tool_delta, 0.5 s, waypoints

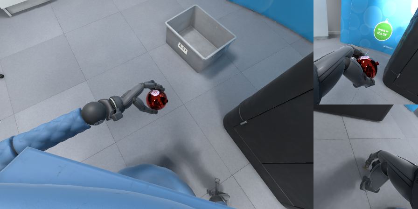R 308 953 -146, -22 96 15, 92 25 -31, 13, tips 18 26 108, 26 66 108, 6 44 75, -13 40 67. L 0 533 219, 80 59 -10, -24 16 -96, 71, tips 18 -7 124, 28 -93 125, 6 -95 124, -16 -89 121. Head 15 69. Camera 969, 0 93 36, 100 0 0

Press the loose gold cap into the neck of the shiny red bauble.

R504505501500500500501t500499500i500503502m500500500r500500500 L500500500500500500485t503463493i498525500m499513499r500500500 E499500
